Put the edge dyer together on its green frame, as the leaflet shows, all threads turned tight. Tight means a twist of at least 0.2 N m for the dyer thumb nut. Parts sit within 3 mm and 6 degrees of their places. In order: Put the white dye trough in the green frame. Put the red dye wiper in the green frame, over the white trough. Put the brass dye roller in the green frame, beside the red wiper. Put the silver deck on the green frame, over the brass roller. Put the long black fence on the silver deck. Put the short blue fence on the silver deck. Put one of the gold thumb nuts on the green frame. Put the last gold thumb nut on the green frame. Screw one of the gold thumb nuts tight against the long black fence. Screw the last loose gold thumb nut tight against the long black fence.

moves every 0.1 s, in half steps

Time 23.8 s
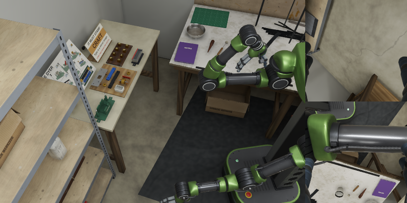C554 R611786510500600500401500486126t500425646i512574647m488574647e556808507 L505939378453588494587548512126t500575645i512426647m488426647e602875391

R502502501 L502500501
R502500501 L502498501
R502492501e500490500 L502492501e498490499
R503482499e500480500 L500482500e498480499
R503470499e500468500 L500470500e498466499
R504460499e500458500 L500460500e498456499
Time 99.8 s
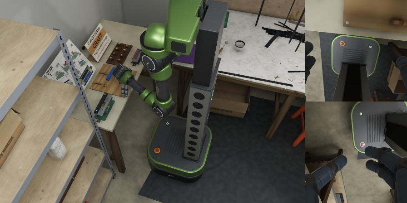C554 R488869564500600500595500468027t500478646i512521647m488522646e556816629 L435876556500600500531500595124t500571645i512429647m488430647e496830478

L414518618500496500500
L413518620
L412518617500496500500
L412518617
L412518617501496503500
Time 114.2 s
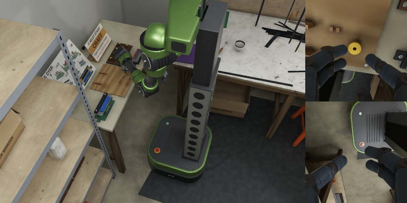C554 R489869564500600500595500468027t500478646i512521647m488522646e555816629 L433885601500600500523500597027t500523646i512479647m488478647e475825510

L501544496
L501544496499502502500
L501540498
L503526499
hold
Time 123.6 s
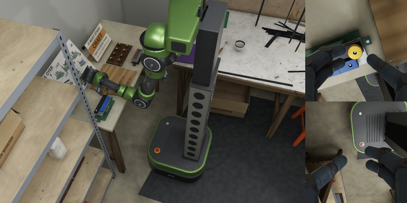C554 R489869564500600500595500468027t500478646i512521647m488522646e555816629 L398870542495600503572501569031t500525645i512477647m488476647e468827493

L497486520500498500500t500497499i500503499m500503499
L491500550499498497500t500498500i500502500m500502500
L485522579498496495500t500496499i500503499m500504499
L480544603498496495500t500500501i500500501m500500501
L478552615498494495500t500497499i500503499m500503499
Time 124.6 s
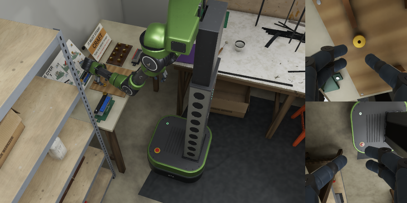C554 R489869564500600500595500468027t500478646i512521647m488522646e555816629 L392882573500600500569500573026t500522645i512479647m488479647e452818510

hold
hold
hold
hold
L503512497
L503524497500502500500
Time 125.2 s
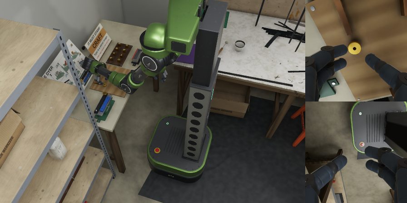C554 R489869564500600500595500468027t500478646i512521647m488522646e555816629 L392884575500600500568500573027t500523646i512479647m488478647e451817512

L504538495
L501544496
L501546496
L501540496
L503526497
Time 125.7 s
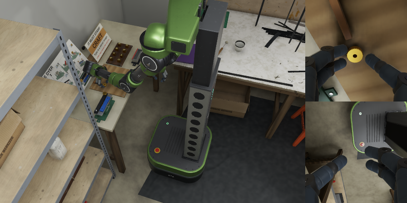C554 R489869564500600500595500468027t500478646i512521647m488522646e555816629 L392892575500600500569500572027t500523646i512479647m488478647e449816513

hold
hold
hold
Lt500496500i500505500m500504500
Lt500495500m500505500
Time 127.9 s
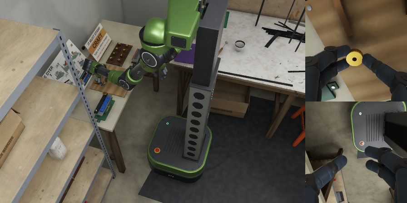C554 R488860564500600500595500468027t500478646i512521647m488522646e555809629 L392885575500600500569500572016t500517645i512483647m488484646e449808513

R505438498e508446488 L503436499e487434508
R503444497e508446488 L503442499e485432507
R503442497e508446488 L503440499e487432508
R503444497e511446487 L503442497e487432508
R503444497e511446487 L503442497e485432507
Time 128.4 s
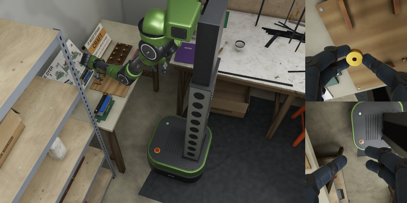C554 R488848564500600500595500468027t500478646i512521647m488522646e554798629 L392873575500600500569500572016t500517645i512483647m488484646e450797513

R505444498e510446489 L503442497e485432507
R505446498e510446489 L503444497e484432509
R503446497e510446489 L503444499e484432509
R503448497e511446487 L503446499e484432509
R503452497e511446487 L503450499e481430510
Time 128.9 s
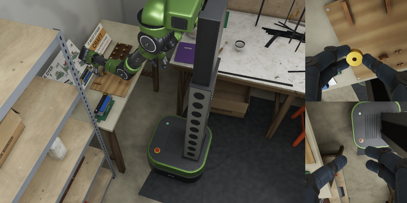C554 R488837564500600500595500468027t500478646i512521647m488522646e554786629 L392862575500600500569500572016t500517645i512483647m488484646e450786513

R503462497e511450487 L503460497e481432510
R503476497e511466487 L503474497e481448510
hold
hold
Lt500487495m500512495
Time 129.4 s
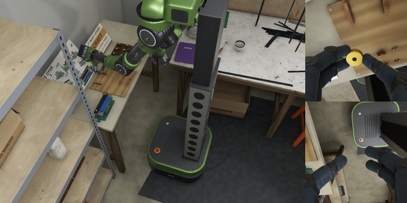C554 R488832564500600500595500468027t500478646i512521647m488522646e555779629 L392857575500600500569500572016t500517645i512483647m488484646e449778513

hold
R505500498
hold
L503500491500506500500
L501502473500520500500
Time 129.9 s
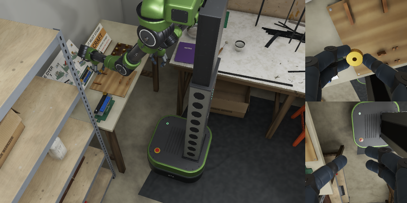C554 R488832564500600500595500468027t500478646i512521647m488522646e555779629 L392857574500600500570500571016t500517645i512483647m488484646e449779513

L499508444500542500500
L494514409500568500500
L492518380501586504500
L492520361502596513500
L495522354504600525500
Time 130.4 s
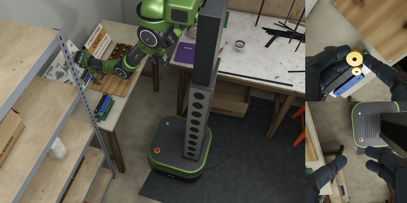C554 R488832564500600500595500468027t500478646i512521647m488522646e555779629 L389860555496600502595503530016t500517645i512483647m488484646e448780508

L496524350502604537500
L496524350499610540500
L494524349490618533500
L493524351483624517500
L488524354474622495500
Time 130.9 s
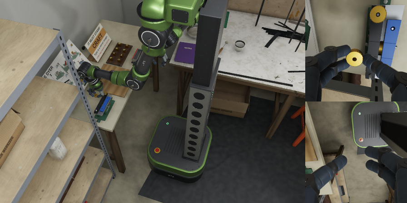C554 R489832564500600500595500468027t500478646i512521647m488522646e555779629 L387865526480597510586523454016t500517645i512483647m488484646e462788496

L488524366469608479500
L490522390471582468500
L493518423478554471500
L496510456486528480500
L499504478
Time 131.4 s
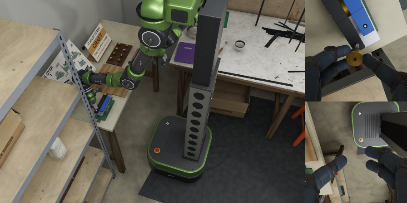C554 R488832564500600500595500468027t500478646i512521647m488522646e555779629 L385869508500600501557501418016t500517645i512483647m488484646e455786496

hold
hold
hold
L506506502
L509514505
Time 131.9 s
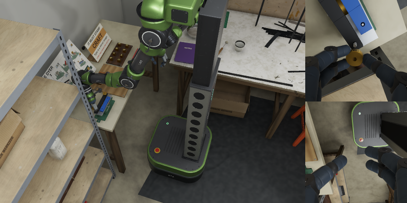C554 R488832564500600500595500468027t500478646i512521647m488522646e555779629 L386869508501600500557499418016t500517645i512483647m488484646e454785496

L513520507
L513520507501500503500i500513495
L509516503501508503500
L508512503501520503500
L504508499500532500500
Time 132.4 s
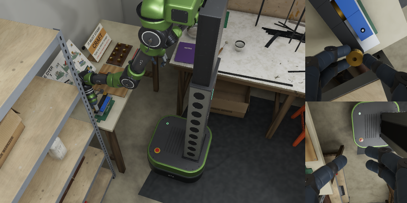C554 R488832564500600500595500468027t500478646i512521647m488522646e555779629 L387873509500600500552500415016t500517645i512484647m488484646e455785496

L503506499500542500500
L501506498500548500500
L501506498500548500500
L503504499500534500500
L503502499
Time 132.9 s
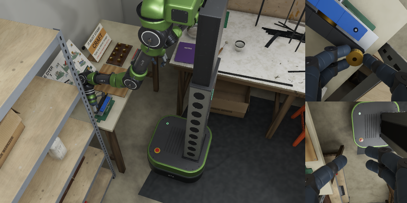C554 R488832564500600500595500468027t500478646i512521647m488522646e555779629 L387874509500600500526500403016t500517645i512484647m488484646e459787496

L503500499499508502500
hold
hold
hold
hold
L503502499500506500500
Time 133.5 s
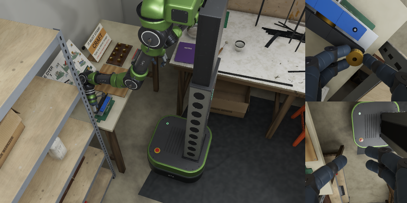C554 R488832564500600500595500468027t500478646i512521647m488522646e555779629 L387874509500600500524500403016t500517645i512484647m488484646e460787496

L503506499500510500500
L503508499500510500500
L503508499500514500500
L501506498500546500500
L501504498500586500500
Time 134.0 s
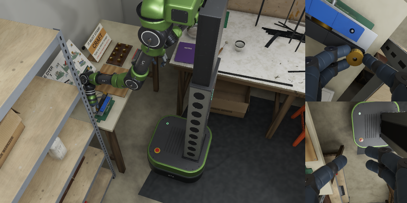C554 R488832564500600500595500468027t500478646i512521647m488522646e555779629 L387876509500600500514500401016t500517645i512484646m488484646e460787496

L500500500502620501500
L500500500500636500500
L500500500499642502500
L500500500499642502500
L500500500499640502500
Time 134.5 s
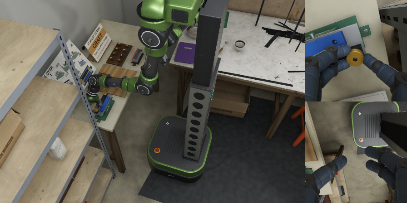C554 R489832564500600500595500468027t500478646i512521647m488522646e555779629 L386876509501600501425501433016t500517645i512484646m488485646e475792490

L500500500499634502500
L498500499501600504500
L499500497501558504500
hold
hold
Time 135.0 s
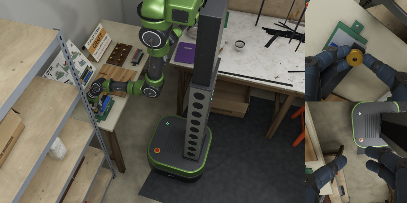C554 R489832564500600500595500468027t500478646i512521647m488522646e555779629 L386876509500600500402500481016t500517645i512484646m488484646e483793486

hold
hold
L500500500500496500500t500493498i500507498m500506498
L500498500500486500500t500499500i500501500m500501500
L503498499500450500500t500501500i500499500m500499500
L503500499501412498500t500503500i500498500m500498500
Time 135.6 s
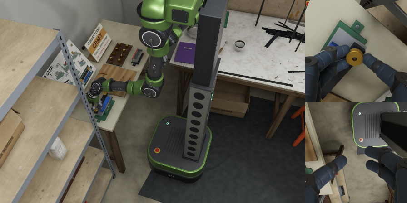C554 R489832564500600500595500468027t500478646i512521647m488522646e555779629 L386876509500600500403500474018t500518645i512482647m488483646e482793487

L503500499500380500500t500504500i500497500m500497500
L501500496500364500500
L501498496497356501500m500498500
L501498496497354501500i500498500
L503498497498354499500m500499500
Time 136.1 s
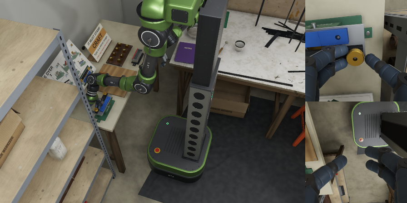C554 R488832564500600500595500468027t500478646i512521647m488522646e555779629 L386876509500600501459501409025t500522645i512479647m488480646e470791492

L503498497498356499500t500501500m500498500
L505498498499356497500
L504498499499356497500
L504498499499356497500
L504498499501356498500
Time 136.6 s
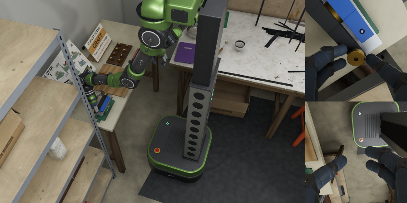C554 R488832564500600500595500468027t500478646i512521647m488522646e555779629 L387876509499600501546501411027t500523645i512478647m488478646e454785497

L505498498501356498500
L505498498500356500500
L504498499501356498500
L504498499501360498500
L504498499501394498500
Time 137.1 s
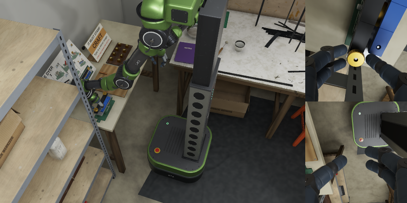C554 R488832564500600500595500468027t500478646i512521647m488522646e555779629 L387876510499600500600501499027t500523645i512478647m488478646e448782493

hold
hold
hold
hold
hold
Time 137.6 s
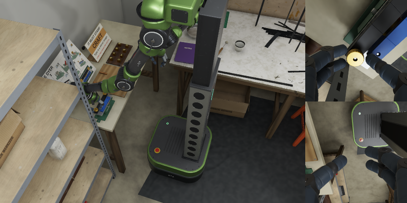C554 R488832564500600500595500468027t500478646i512521647m488522646e555779629 L387876510500600500597500526027t500523645i512478647m488478646e449783491

hold
hold
L504498499
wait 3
Lt500495500i500506500m500504500
L504498499500504500500
L504498499500508500500t500495500m500504500
L504498499500522500500t500495500m500505500
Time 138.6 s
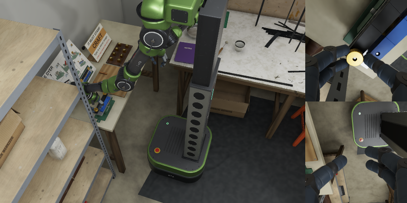C554 R488832564500600500595500468027t500478646i512521647m488522646e555779629 L387876510500600500597500524020t500519646i512482647m488481646e449783491

L503500499500562500500t500499500i500501499
L503500499500606500500t500497499i500504499m500501500
L503500497500640500500t500491496i500509497m500505498
L503500497500656500500t500485494i500512496m500508497
L501498496500662500500t500483493i500513495m500511496
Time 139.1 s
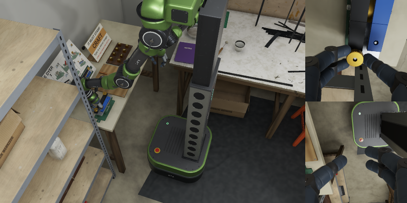C554 R488832564500600500595500468027t500478646i512521647m488522646e555779629 L387876509500600501591501459017t500518645i512484647m488483646e448782495

L501498498498664499500
L501498498497664501500
L499498497497664501500i500511496
L498498499499664502500
L498498499499664502500
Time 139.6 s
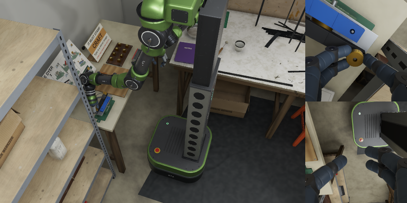C554 R488832564500600500595500468027t500478646i512521647m488522646e555779629 L387876509501600501503501400016t500517645i512485646m488484646e462788495

L500498500499664502500
L499498502499662502500
L499498502499656504500
L501498503501648504500
L499498502501614504500
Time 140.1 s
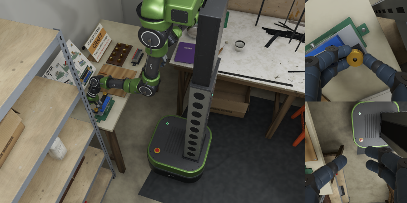C554 R488832564500600500595500468027t500478646i512521647m488522646e555779629 L387876509502600500418502443016t500517645i512485646m488484646e479792488

L499498502501570504500
hold
hold
hold
L502498501502500501500
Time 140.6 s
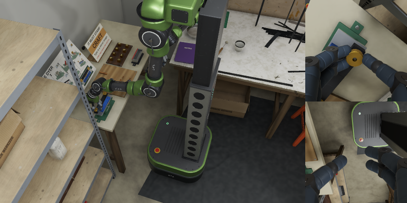C554 R488832564500600500595500468027t500478646i512521647m488522646e555779629 L386876509500600499402500481016t500517645i512484647m488484646e483793486

L502498501502500501500
hold
hold
L502498501502496501500t500489496i500508497m500508497
L502498501502486501500t500497499i500502499m500502499
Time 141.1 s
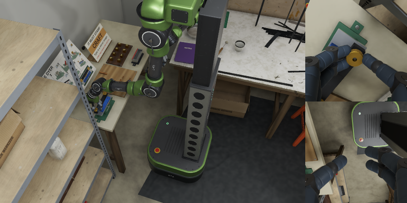C554 R488832564500600500595500468027t500478646i512521647m488522646e555779629 L386876509500600500402500481016t500517645i512484647m488484646e483793486

L504498501500450500500t500501500i500499500m500499500
L504500501500412500500t500502500i500498500m500498500
L502500501500380500500t500503500i500497500m500497500
L503500497500364500500t500503500i500497500m500497500
L501498496498358499500i500497500
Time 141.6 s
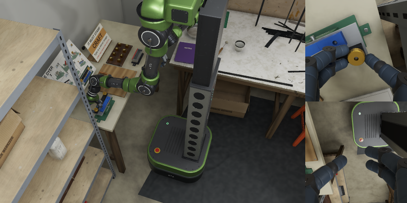C554 R488832564500600500595500468027t500478646i512521647m488522646e555779629 L387876510500600501434501425024t500522646i512480647m488480646e476792490

L504498495498354499500t500501499
L503498497498354499500i500498500m500499500
L503498497498354499500t500501500m500499500
L504498499498356499500m500499500
L504498499498356499500
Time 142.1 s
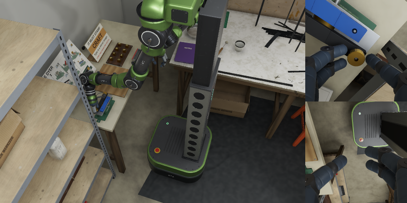C554 R488832564500600500595500468027t500478646i512521647m488522646e555779629 L387876509499600501518501402027t500523645i512478647m488479646e460787496

L505498498499356497500m500499500
L505498498501356498500
L505498498501356498500
L504498499501356498500
L503498499501356498500
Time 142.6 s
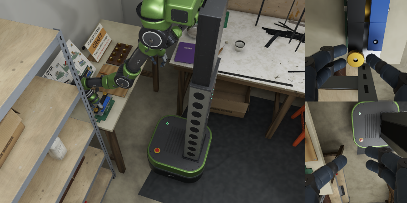C554 R488832564500600500595500468027t500478646i512521647m488522646e555779629 L387876510499600500595501470028t500523645i512478647m488478646e448783495

L504498499501360498500
L504498499501396498500
L504498499501438498500
L504498499
hold
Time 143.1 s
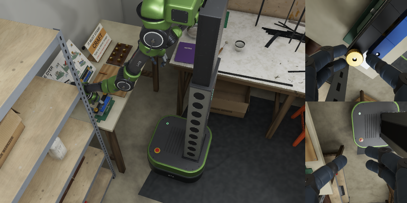C554 R489832564500600500595500468027t500478646i512521647m488522646e555779629 L387876510500600500597500526028t500523645i512478647m488478646e449783491

hold
hold
L503498499500502500500t500495500i500506500m500505500
L503498497500504500500
L503498497500510500500
L503500499500522500500t500495500i500506500m500505500
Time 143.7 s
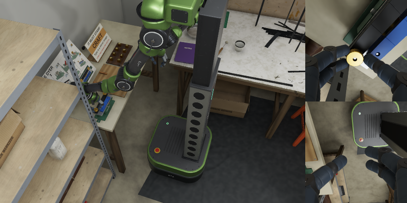C554 R488832564500600500595500468027t500478646i512521647m488522646e555779629 L387876510500600500597500524020t500519645i512482647m488482647e449783491

L503500499499562502500t500501500i500501499m500505500
L503500497499606502500t500497499i500504498m500502499
L503500497500640500500t500490496i500507497m500505498
L505500498500656500500t500484493i500511496m500509496
L503498497498662499500t500488495i500508497m500506497
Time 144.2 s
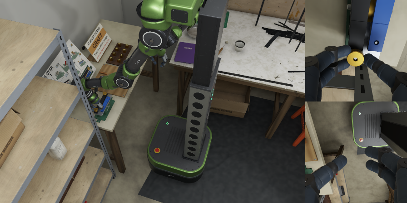C554 R488832564500600500595500468027t500478646i512521647m488522646e555779629 L387876509499600500591501459017t500518645i512484646m488484646e448782495

L501498498498664499500i500509497m500507497
L501498498498664499500t500487496i500510497m500508497
L501498498498664499500t500486495i500511496m500510497
L500498500499664502500t500485494
L500498500499664502500i500511496
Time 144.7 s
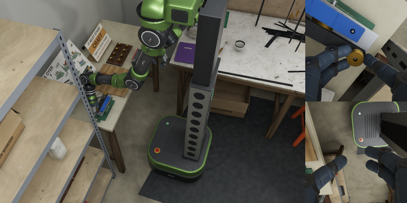C554 R488832564500600500595500468027t500478646i512521647m488522646e555779629 L387876509500600501502501400016t500518645i512485646m488484646e462788495

L500498500499664502500
L500498500499662502500
L501498503499656502500
L501498503501646503500
L501498503501614504500
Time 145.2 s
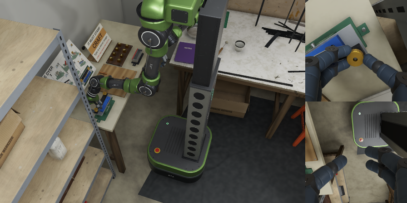C554 R488832564500600500595500468027t500478646i512521647m488522646e555779629 L387876509502600500417502444016t500518645i512485646m488484646e479792488

L500498500501570504500
hold
L500498500501510503500t500487496i500510497m500508497
Lt500490497i500508498m500506498
Li500508497
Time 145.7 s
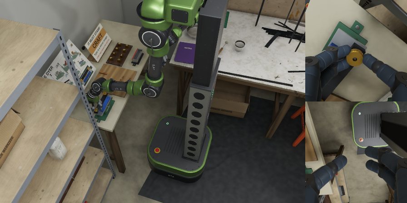C554 R488832564500600500595500468027t500478646i512521647m488522646e555779629 L386876509500600500402500481016t500517645i512484647m488484646e483793486

L502498501t500493498i500506498m500505499
L502500501502496501500t500498499i500502499m500502499
L502500501502484501500t500501500i500499500m500499500
L504500499500448500500t500502500i500498500m500498500
L504500499500408500500t500503500i500497500m500497500
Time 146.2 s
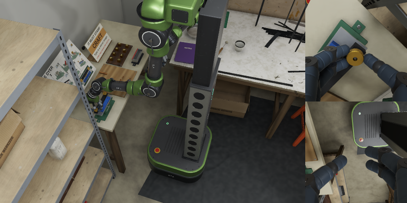C554 R489832564500600500595500468027t500478646i512521647m488522646e555779629 L386876509500600501406501467021t500520645i512482647m488482647e482793487

L503500499500378500500
L503500497500362500500t500502500
L501498496497358501500
L503498497498356499500
L503498497498356499500i500498500m500499500
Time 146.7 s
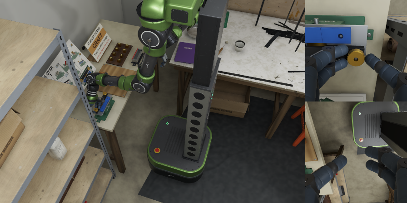C554 R488832564500600500595500468027t500478646i512521647m488522646e555779629 L387876509500600501470501405025t500522645i512480647m488480647e470791493

L503498497498354499500
L505498498498354499500m500498500
L505498498499354497500m500499500
L505498498499356497500t500501500
L504498499501356498500
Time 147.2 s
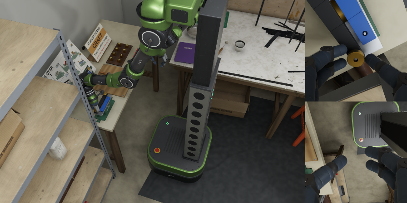C554 R488832564500600500595500468027t500478646i512521647m488522646e555779629 L387876509499600500564501423027t500523645i512478647m488478647e454785497

L504498499501356498500
L504498499501356498500
L503498499501356498500
L504498499501364498500
L504498499501400498500
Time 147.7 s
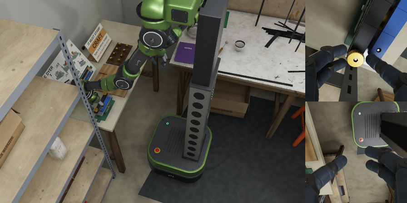C554 R488832564500600500595500468027t500478646i512521647m488522646e555779629 L387876510499600500600501510028t500523645i512478647m488478647e448782493

L505498498501442498500
hold
hold
hold
hold
L504498499500502500500t500495500i500506499m500505500
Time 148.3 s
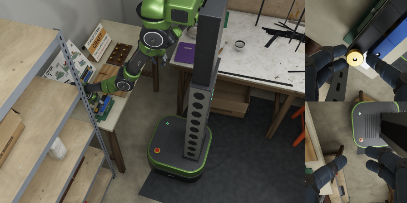C554 R488832564500600500595500468027t500478646i512521647m488522646e555779629 L387876510500600500597500526028t500523645i512478647m488478647e449783491

L504498499500506500500
L504498499499510502500i500506500m500505500
L503500499499522502500t500495500i500501500m500505500
L503500499499560502500t500498499i500502499m500502499
L503500499500606500500t500492497i500507497m500506498
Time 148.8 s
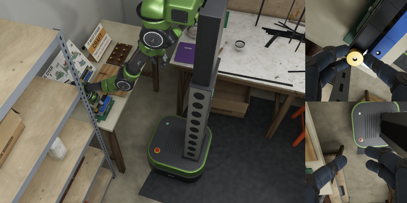C554 R488832564500600500595500468027t500478646i512521647m488522646e555779629 L387876509500600500599500515019t500519646i512482647m488483647e448783492

L503500499500640500500t500487494i500511496m500510496
L503498499500656500500t500485494i500511496m500511496
L501498498498662499500t500485494i500511496
L501498498498664499500
L501498498498666499500
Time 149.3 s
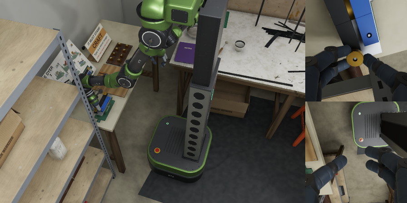C554 R488832564500600500595500468027t500478646i512521647m488522646e555779629 L387876509499600501565501424016t500518645i512484646m488484646e452784497

L501498498498666499500
L500498500497666501500
L502498501499664502500
L502498501499664502500
L502498501499664502500
